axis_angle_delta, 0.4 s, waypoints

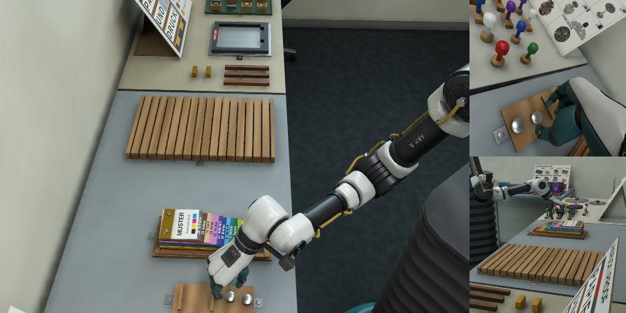R 454 -345 851, 0 0 -100, 100 -7 0, 23, tips 15 21 124, 15 73 125, 6 44 74, -10 40 66, -22 39 60. Base. Camera 747 57 1853, -41 -54 -74, -79 61 0

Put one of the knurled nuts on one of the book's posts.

position: 0.0 0.1 -3.0; rotation: 0.02 0.02 1.00 4.3; gripper: 2.3; thumb: 0.0 0.0 -0.1; index: 0.0 0.0 0.0; middle: 0.0 0.0 0.0; ring: 0.0 0.0 0.0; little: 0.0 0.0 0.0
base: 0.0 0.0 0.0
